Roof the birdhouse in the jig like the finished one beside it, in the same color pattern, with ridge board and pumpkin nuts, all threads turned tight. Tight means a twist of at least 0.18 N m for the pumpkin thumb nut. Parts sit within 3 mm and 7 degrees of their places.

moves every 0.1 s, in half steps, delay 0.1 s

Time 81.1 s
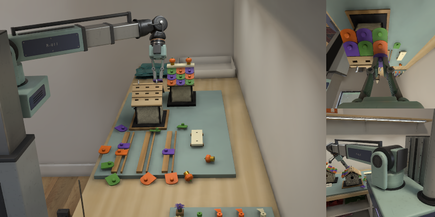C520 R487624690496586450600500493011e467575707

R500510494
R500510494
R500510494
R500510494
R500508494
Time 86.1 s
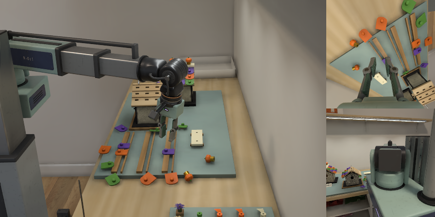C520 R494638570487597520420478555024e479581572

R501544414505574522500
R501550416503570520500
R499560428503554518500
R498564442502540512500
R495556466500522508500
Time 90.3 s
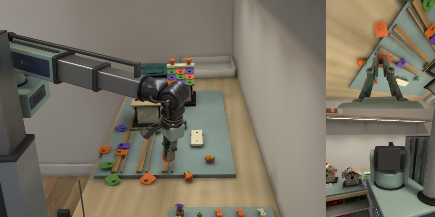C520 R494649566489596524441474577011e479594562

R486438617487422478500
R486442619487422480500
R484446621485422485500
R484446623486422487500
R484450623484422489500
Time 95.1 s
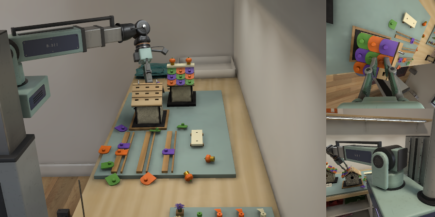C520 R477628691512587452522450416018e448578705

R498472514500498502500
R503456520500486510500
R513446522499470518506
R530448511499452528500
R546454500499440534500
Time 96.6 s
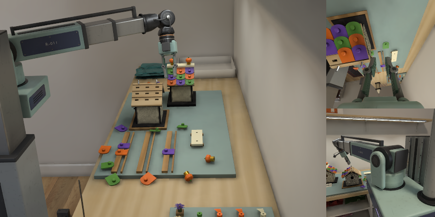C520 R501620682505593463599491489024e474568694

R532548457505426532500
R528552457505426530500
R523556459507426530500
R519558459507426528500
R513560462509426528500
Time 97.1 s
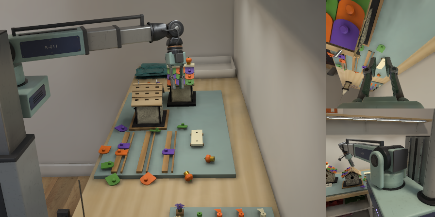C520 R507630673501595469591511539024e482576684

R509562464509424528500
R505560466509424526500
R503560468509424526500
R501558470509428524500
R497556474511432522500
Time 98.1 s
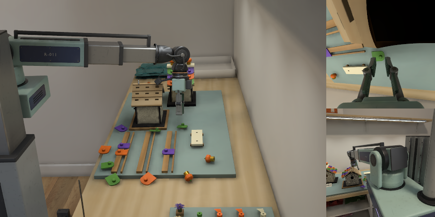C520 R508654662496598479523521595024e486594669

hold
hold
hold
R508508498500498500500
R516516493
R518530489
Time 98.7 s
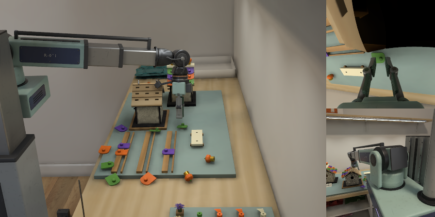C520 R508656661496598479521522595024e486597668

R514538490
R508538490
R502532494
R502518496
R500510498
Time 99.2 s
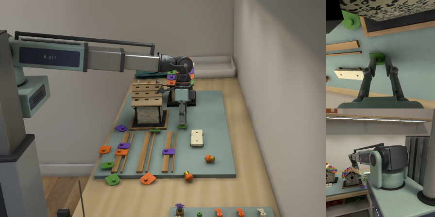C520 R510663659496598479520522596024e488603667

hold
hold
R500500500500500502476
hold
hold
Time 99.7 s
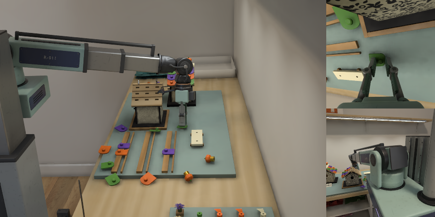C520 R510664659495598479520522596024e488604667

hold
hold
hold
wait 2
R500482500
R498462502
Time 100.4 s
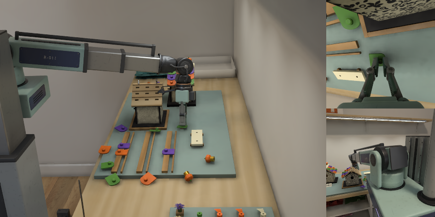C520 R510664659495598479520522596011e489604667

R494426512498498498500
R491398524494496498500
R486372543488494500500
R480358555486494500500
R470352565482494503500
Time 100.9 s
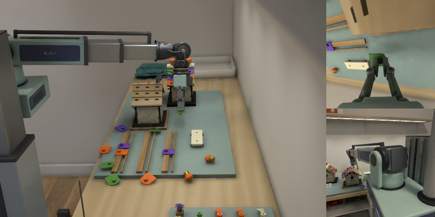C520 R509646663496597475518525595011e487591671

R459354574482494503500
R439366580480492503500
R419386583478492503500
R393422584478492503500
R373458583478492503500
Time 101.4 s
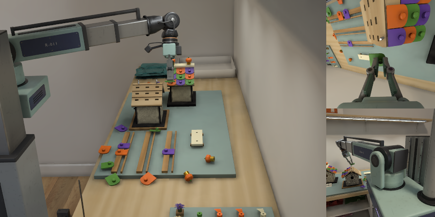C520 R498619678497593462513538592011e478569689

R363492577480492505500
R364516569484494505500
R384534554488494504500
R409542535
R443542516496498502500
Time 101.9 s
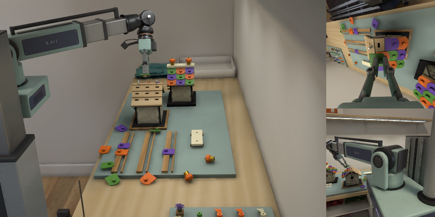C520 R472619693497587451507549587011e454570706

R470536499
R488524494
hold
hold
R500502500
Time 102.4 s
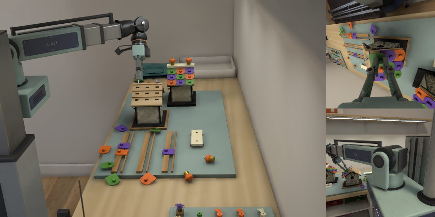C520 R467625693496587450506550586011e448576708

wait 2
R500502498
R502504498
R502508496
R502510496
R500510494
R500510494
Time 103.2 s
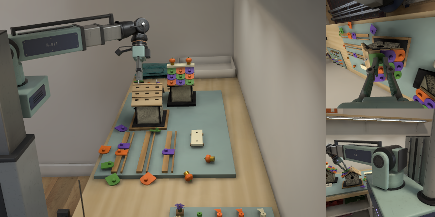C520 R467626693496587450506550586011e448577707

R500510494
R500510494
hold
R500504498
hold
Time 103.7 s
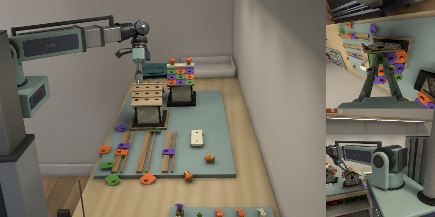C520 R467628691496587450506550586011e448578706

hold
R500500500500500500510
R500500500500500500506
hold
hold
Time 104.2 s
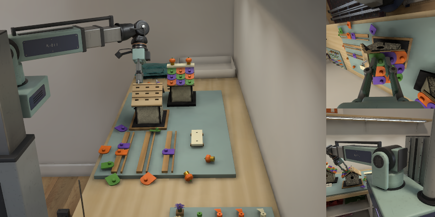C520 R467628691496587450506550586020e448578706

R500492504
R500480512
R495462530504508496500
R484448551514522488500
R462452569523538481507
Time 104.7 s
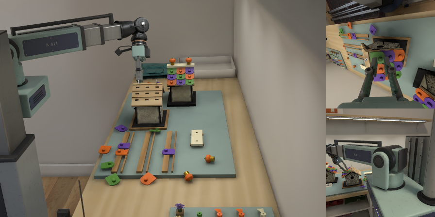C520 R466624694496587451509549587017e448576708

R437474582533550475500
R415502589539558475500
R401526590541564477500
R401544586541566481500
R405556577541564485500
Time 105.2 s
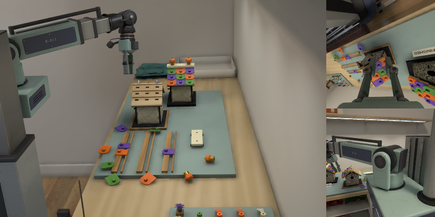C520 R452622711498597474547524585024e435568710

R418562565538558489500
R438566548534550493500
R459562531526538497500
R479552517518524499500
R490536508
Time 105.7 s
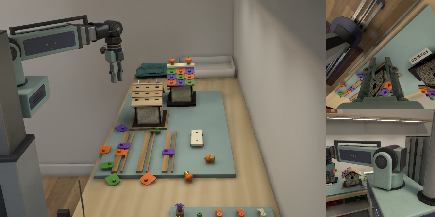C520 R439634722500600497575502566024e420576707

hold
hold
hold
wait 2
B496500500
B488500500
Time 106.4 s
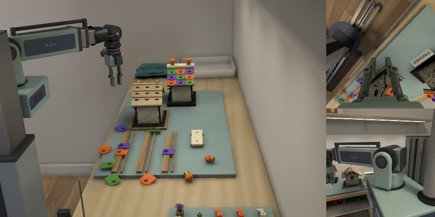C520 R438638722500600500577500563024e419580706

R498500498 B478501500
B469501500
B462500500
B455500500
B448500500
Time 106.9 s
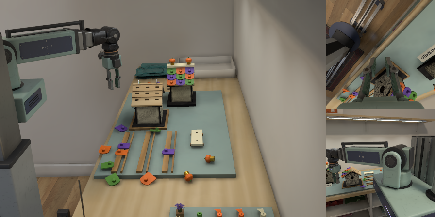C520 R437638710500600500577500563024e418580694

B441500500
B437501500
B433501500
B431500500
B429500500
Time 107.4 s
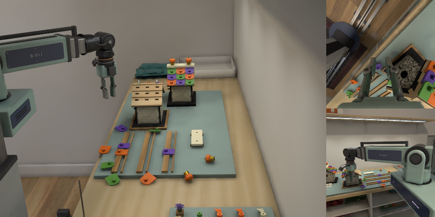C520 R434638679500600500577500563024e415580662

B429500500
B429500500
R502500500 B431501500
B434501500
B439500500
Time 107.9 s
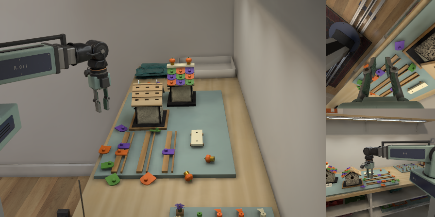C520 R431638641500600500577500563024e412580625

B444500500
B449500500
B456500500
B463501500
B472500500
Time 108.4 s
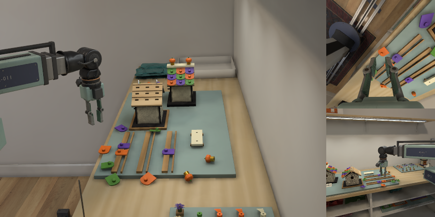C520 R429638611500600500577500563024e411580595

B480500500
B489500500
hold
hold
hold
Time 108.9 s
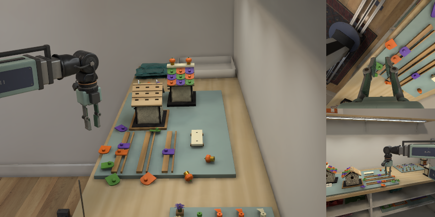C520 R429638602500600500577500563024e410580586

hold
hold
hold
hold
R508506488500506500500
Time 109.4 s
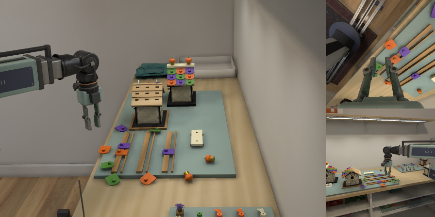C520 R429638603500600500577500563024e410580586

R517512475500514498500
R532522455500530496500
R544530436502546496500
R553540424502558494500
R555548420502564494500
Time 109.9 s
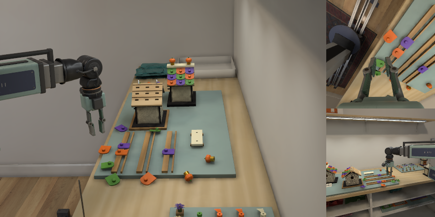C520 R434641595501600500587499549024e412582581

R548552432502560494500
R536554449502550494500
R523548469502534496500
R513540484500520496500
R506526494
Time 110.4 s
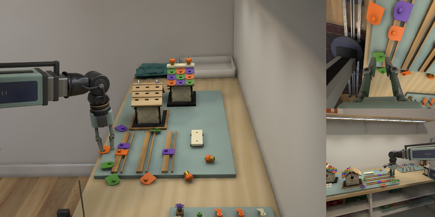C520 R442652584505600501599495515024e418590571

hold
R500504500500500500500
hold
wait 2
R502508492
R502516486
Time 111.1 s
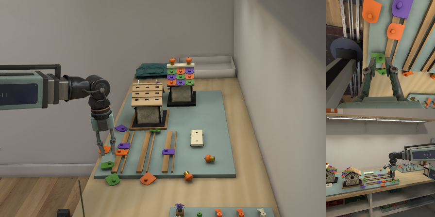C520 R442654583506600501599494513024e418593570

R503530482498502498500
R503540484
R504540490
R502532496
R502520498
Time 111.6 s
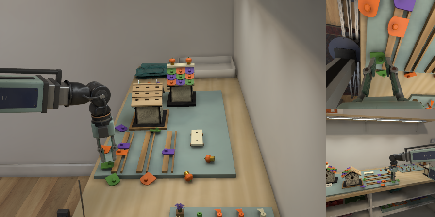C520 R443660580506600500599494512024e418598569

hold
hold
hold
R500500500500500500476
hold
hold
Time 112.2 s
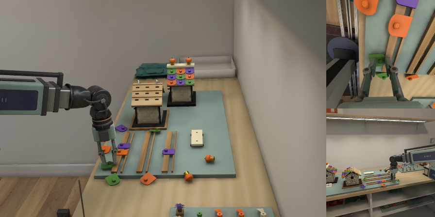C520 R443662580506600500599494512024e418600568

hold
hold
hold
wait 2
R500484500
R500464502502502500500
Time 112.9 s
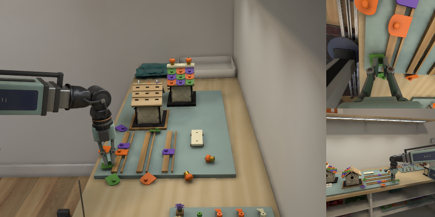C520 R443662580506600500599494512011e418600568

R506434512506516502500
R515412527512534502500
R532404551518552503500
R545408572522566505500
R557422592526574509500
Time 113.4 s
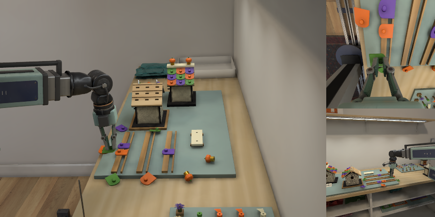C520 R446648585506600505600494493011e420590569

R564434604526578511500
R568444610528578513500
R568450614527578515500
R568454616529578519500
R568460616527576521500
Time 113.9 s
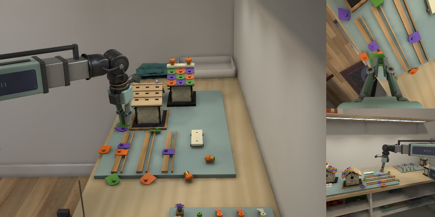C520 R459635606505598520581508443011e433579580

R570464616527576523500
R570466618527576525500
R568472620527574529500
R568478620527574531500
R564488616525570531500
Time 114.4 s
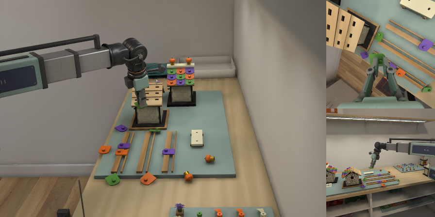C520 R473628630503593536538532414011e449575594

R560500612523566531500
R546520598519552525500
R533534583515538519500
R520540559508522512500
R511534538
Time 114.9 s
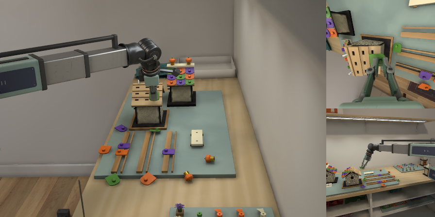C520 R483630650502588547496548412011e461579608

R505524518502504502500
R500512508
hold
hold
R500500500
hold
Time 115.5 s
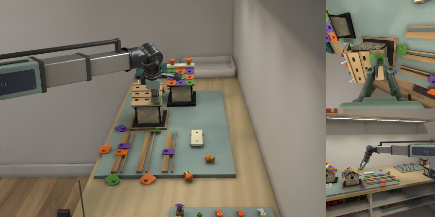C520 R484634654503587549493549413011e462583612

R500502500
R502504502
R502506502
R502508504
R500510506
R500512506
R500512506
